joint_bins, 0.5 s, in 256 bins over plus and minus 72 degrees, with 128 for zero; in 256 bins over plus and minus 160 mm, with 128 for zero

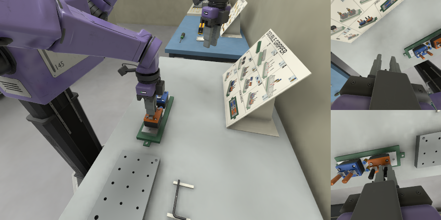R joints 122 21 57 110 -46 -74 93, 425 -42 110, 1 0 -100, 4 -100 0, 12. L joints 141 22 27 77 -8 -89 4, 580 246 251, 0 0 -100, -67 -75 0, 26. Torso joints 771. Base. Camera 580 -408 471, -20 71 -68, 96 27 0

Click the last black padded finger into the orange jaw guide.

127 128 128 128 127 128 128 62 128 128 128 128 128 128 128 71 128 128 128 128
